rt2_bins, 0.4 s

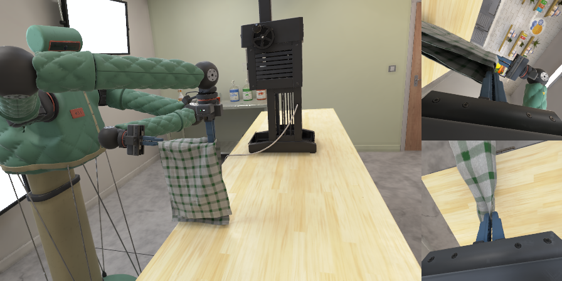R 834 -232 1259, 0 0 -100, 5 100 0, 4. L 634 -221 1250, 99 -4 -9, 10 20 97, 3. Camera 1091 -1111 1499, -28 93 -26, 96 26 -10

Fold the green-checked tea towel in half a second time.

0 129 128 128 128 128 128 245 129 128 128 128 128 128 255
